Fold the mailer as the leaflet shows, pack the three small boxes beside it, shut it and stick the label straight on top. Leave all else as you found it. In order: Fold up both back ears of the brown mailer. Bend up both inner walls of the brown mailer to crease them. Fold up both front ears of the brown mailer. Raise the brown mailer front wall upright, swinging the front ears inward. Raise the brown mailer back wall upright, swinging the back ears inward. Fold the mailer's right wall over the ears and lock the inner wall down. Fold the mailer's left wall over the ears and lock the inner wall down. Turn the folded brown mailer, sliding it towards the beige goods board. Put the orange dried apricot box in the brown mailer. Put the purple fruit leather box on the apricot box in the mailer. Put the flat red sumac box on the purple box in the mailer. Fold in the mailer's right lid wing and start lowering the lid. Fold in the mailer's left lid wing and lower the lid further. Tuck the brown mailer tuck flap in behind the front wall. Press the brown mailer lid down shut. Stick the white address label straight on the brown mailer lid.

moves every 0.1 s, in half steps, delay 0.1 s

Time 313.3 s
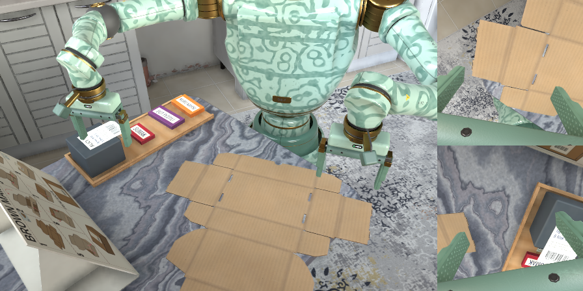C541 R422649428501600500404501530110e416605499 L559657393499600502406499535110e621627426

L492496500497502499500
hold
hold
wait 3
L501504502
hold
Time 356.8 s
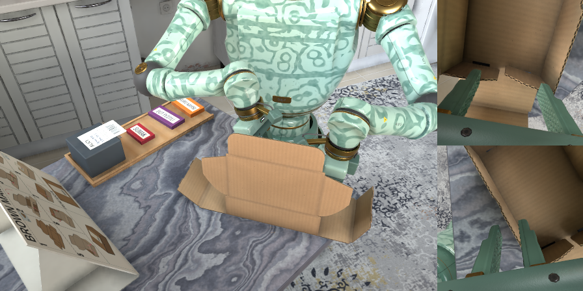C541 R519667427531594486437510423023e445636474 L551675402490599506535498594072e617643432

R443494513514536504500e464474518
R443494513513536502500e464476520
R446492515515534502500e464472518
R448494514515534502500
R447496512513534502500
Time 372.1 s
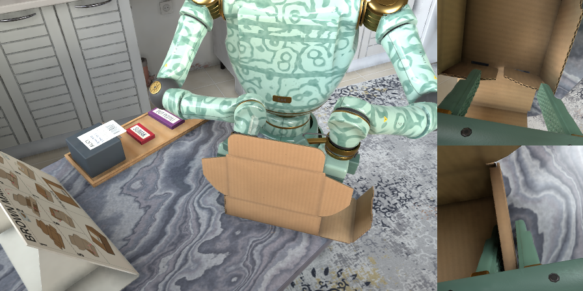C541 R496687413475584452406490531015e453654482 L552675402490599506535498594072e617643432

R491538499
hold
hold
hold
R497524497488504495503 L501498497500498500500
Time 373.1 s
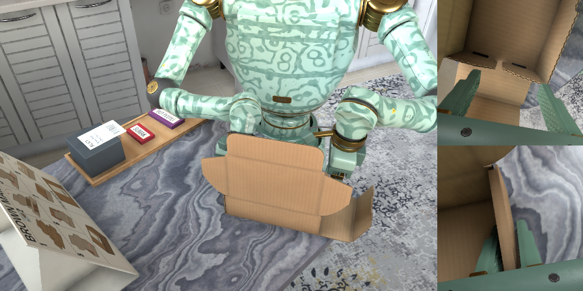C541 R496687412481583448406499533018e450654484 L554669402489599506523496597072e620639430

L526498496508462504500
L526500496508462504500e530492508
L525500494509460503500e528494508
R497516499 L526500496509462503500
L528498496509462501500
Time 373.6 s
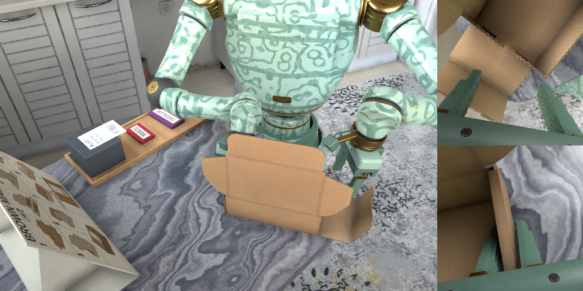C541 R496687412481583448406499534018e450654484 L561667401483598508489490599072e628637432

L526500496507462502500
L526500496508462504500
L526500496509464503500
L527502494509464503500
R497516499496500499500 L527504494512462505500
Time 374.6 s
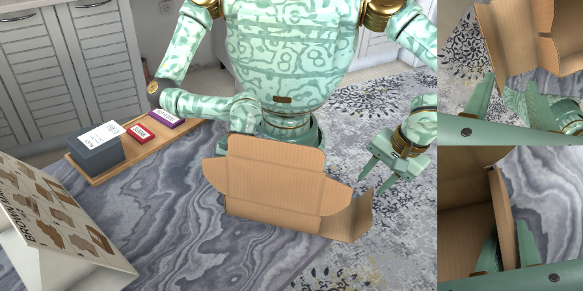C541 R496687412481583447406500534018e450654484 L577667398470595512432469566030e644633439

L533512492514466504500
L531512492514466504500
L531510492516466505500
L525508494512472505500
L518508497509480501500
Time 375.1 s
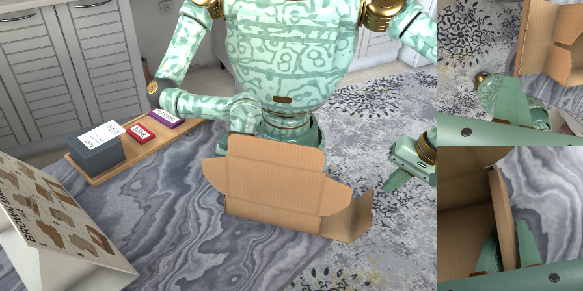C541 R496687412481583447406500534018e450654484 L585669396461591514417459537000e651632443

L508506498504490501500
hold
hold
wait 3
L497504499
hold
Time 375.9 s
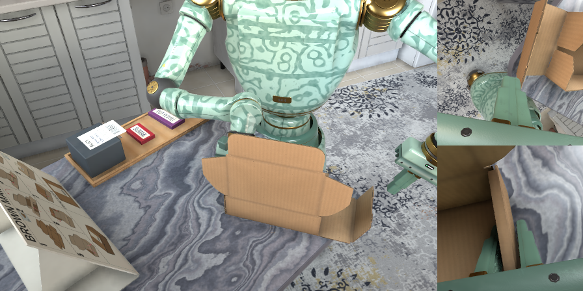C541 R496687412481583447406500534018e450654484 L587670396460591514415458531000e653631445

hold
hold
L493522485502500506500
L487542471503500510500
L483554465504498511500
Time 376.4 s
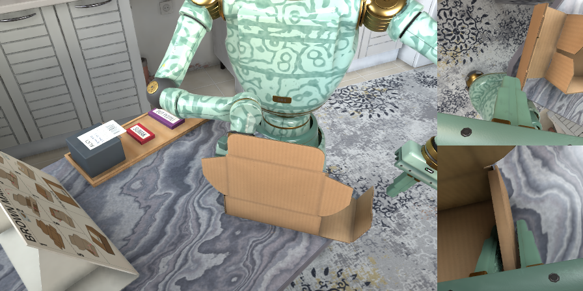C541 R496687412481583447406500534018e450654484 L586673394458589515416455530000e652632445

L483552465504498511500
L478550469504500511500
L472552471504500511500
L470552472503500510500
L468552472503500510500
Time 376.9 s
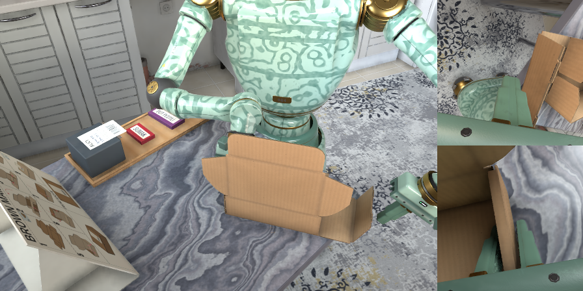C541 R496687412481583448406500534018e450654484 L580686386449584518421446528000e642640441

L457554478504500511500
L450552486504498511500
L449536499502498508500
L456512507
L468488512496498501500
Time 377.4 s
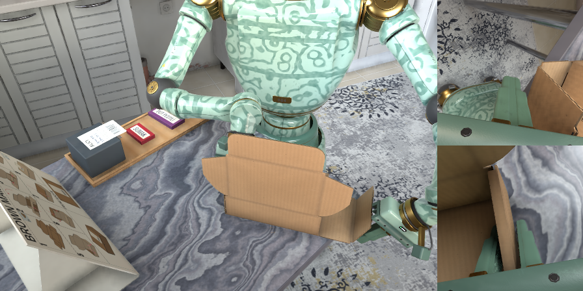C541 R496687412481583448406500534018e450655484 L569696383442578521426438526000e630647438

L479468513492494502500
L484454515486488502500
L480448523480486504514e550502533
L472448525479484507500
L467450523478484509512
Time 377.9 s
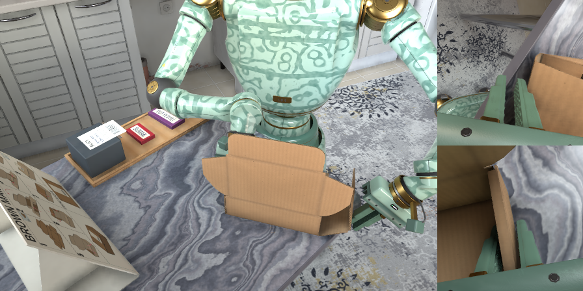C541 R496687412481583447406500533018e450654484 L564686387439579506425440526014e637647442

L467456516479482513500
L467460515478482517510
L468464512478480517500
L470468511478480515509
L476478510477480513500
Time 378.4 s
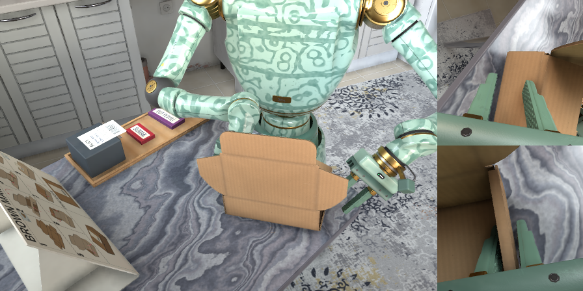C541 R496687412482583447406500533018e449654485 L555674391432569476427437526042e645650452

L476488512478482511506
L473498513484488503500
L463506516491498492505
L456514520497504482500
L449522524498506480500
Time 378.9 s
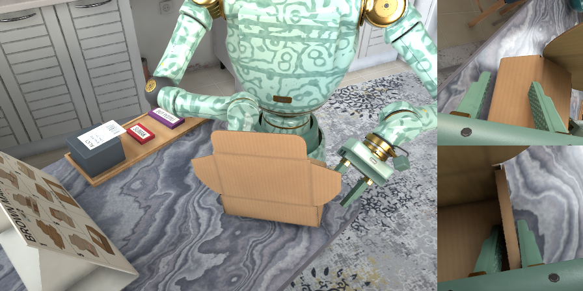C541 R495687412482583447405500533020e449654485 L553670391435564459424440525049e646654456

R510516497499502503497 L451524526500508485500
R515516493499502503500
R517516493
hold
R517516493499502504506 L459520523
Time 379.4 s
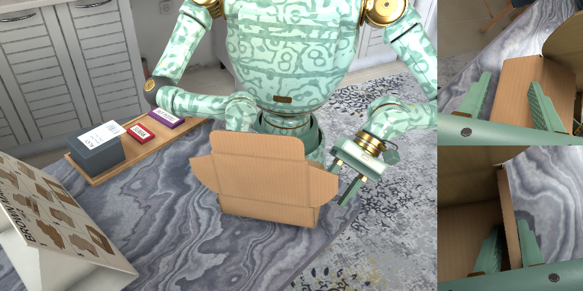C541 R494687413482582446406501533021e448654486 L552671392442568455419448526047e642654453

hold
hold
R513518496500500506504 L467518521508512504495
R510518497502500512500 L474516518509512508500
R504518499503500516500 L487512510510510512500
R502518499503498516500 L494508508510510512500
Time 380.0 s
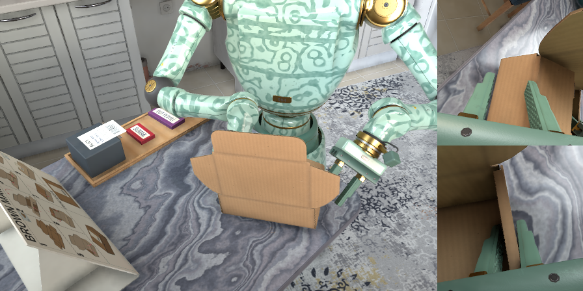C541 R494687413478582448406497534018e449654485 L552671392439567457421445526040e643654453

R500518500503498516505 L502506506507508510500
R498518501503500516500 L505502503505506509500
R496518501 L504498499
L502496499501502504500
L500498500
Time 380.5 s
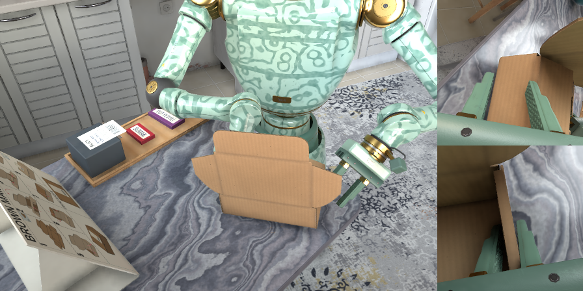C541 R493687413476582448406493533018e450654484 L553672392434565462425439526041e646653455

R496518501
hold
hold
hold
L502506499
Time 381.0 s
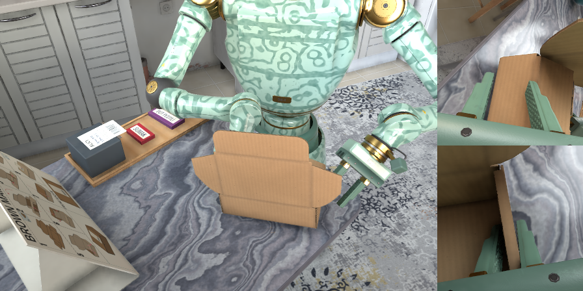C541 R493687413476582448406493532018e450654484 L553672392434565462425439526041e646653455

L506516498
L512524498
L514528498
L521528493504504501500
L530528489509506501500
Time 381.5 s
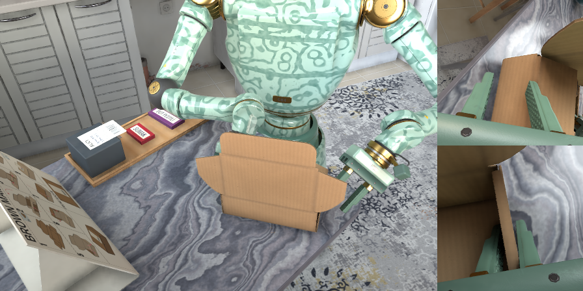C541 R494687413473582450406490533016e452654483 L555676391433564463426438526042e647654457

L538528486513510500500
R494518500497498503508 L540530486515512500494
L541530483516512499500
L539524484517512501482
L531504486515510502500
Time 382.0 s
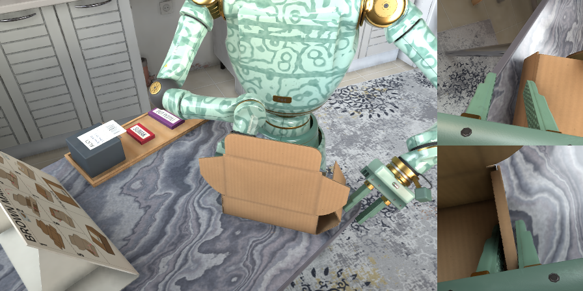C541 R494687413472582451406489533015e452654483 L566683388430567478429434525024e650650456

L522486491511508503500
L511486495
L503496497502502499500
hold
hold
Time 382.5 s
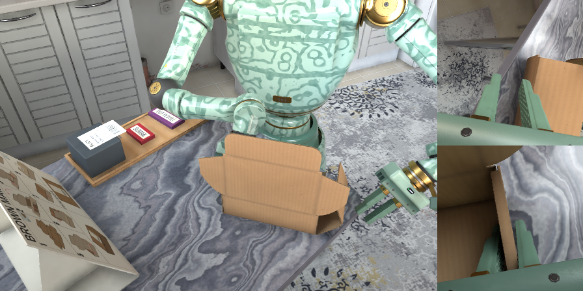C541 R494687413472582450406489533015e452654483 L570680386428568486431432524024e650647454

L488486508499496503506
L476468518495490506516
L464470520494488506500
L457480517492490507505
L454490514492490507500
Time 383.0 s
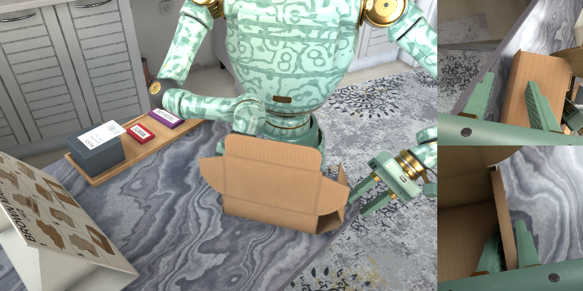C541 R494687413472582450406489533015e452654483 L565675389426564479432430523045e652646455

L457494516491490505503
L460494514490490501500
L462496514488492495500e484520501
L464500511486492490500
L464502511486494483503
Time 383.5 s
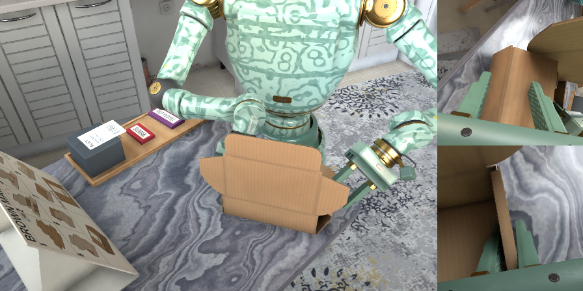C541 R494687413472582450406489533015e452654483 L555673393429562467430432523048e650651456

L460504512487496477500
L459506511490498476500
L473506506495500483500
hold
hold
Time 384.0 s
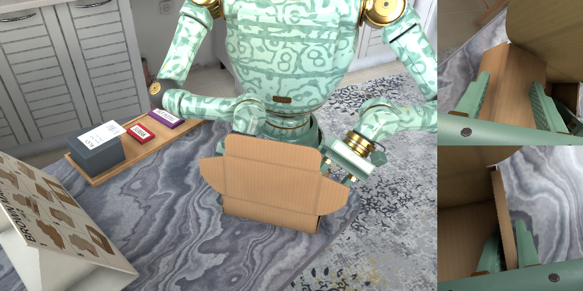C541 R494687413473582450406489533015e452654483 L546673395440569459420447527051e641655452

hold
hold
L494518500495500485505
L490532501490498469500
L490538501488498462500
L496536499488500460500
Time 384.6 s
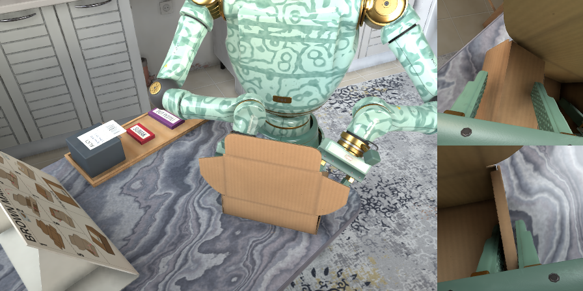C541 R494687413472582450406489533015e452654483 L546676396448574457415456529056e637655450

L507536496488500460500
L517536493488500462500
L522532491489498466500
L524528490489500472513
L520524492492500480500
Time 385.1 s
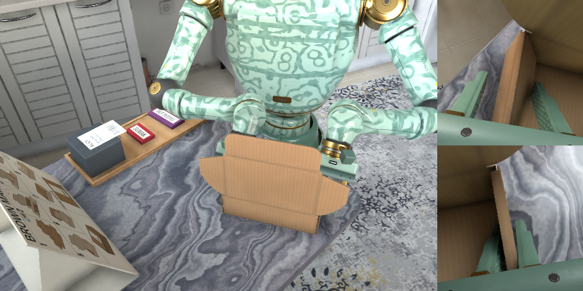C541 R494687413473582450406489533015e452654483 L548684395474581448406490532056e629657446

L515522495492500488519
L504518499493500492500
L498520501493500492488
L494520502493500492500
L494520502493500490464
